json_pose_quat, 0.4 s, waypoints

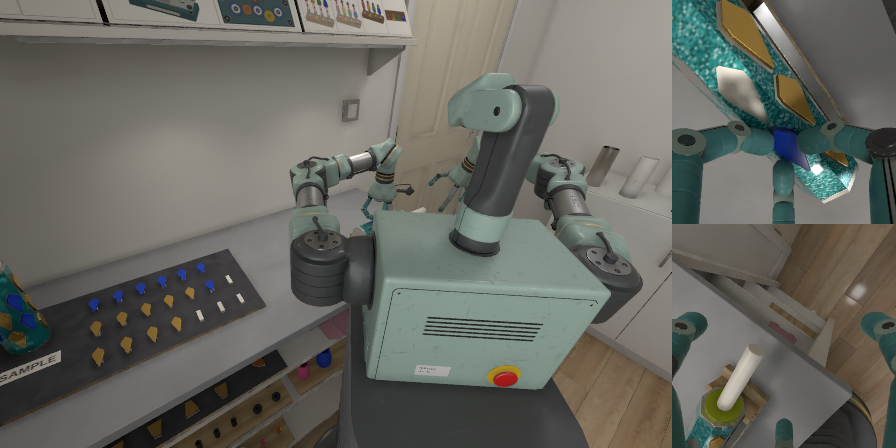R 723 -211 136, 29 24 -93, -71 -59 -38, 137, tips 0 -77 147, 66 38 147, -66 38 146. L 575 51 106, 0 0 -100, -85 -53 0, 21, tips 0 20 132, 15 -9 133, -15 -9 133. Base. Camera -335 196 659, 84 0 -54, 3 -100 5
{"right": {"position": [0.723, -0.211, 0.136], "rotation": [0.175, -0.888, 0.417, -0.081], "gripper": 0.137, "thumb": [0.000, -0.077, 0.147], "index": [0.066, 0.038, 0.147], "middle": [-0.066, 0.038, 0.146]}, "left": {"position": [0.575, 0.051, 0.106], "rotation": [0.001, 0.875, -0.485, 0.002], "gripper": 0.021, "thumb": [0.000, 0.020, 0.132], "index": [0.015, -0.009, 0.133], "middle": [-0.015, -0.009, 0.133]}, "base": [0.000, 0.000, 0.000]}

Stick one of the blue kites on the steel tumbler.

{"right": {"position": [0.723, -0.211, 0.137], "gripper": 0.138, "index": [0.066, 0.038, 0.146], "middle": [-0.067, 0.039, 0.147]}, "left": {"position": [0.574, 0.051, 0.098], "rotation": [0.001, 0.876, -0.482, 0.001], "gripper": 0.006, "thumb": [0.000, 0.014, 0.128], "index": [0.011, -0.003, 0.129], "middle": [-0.011, -0.004, 0.129]}}
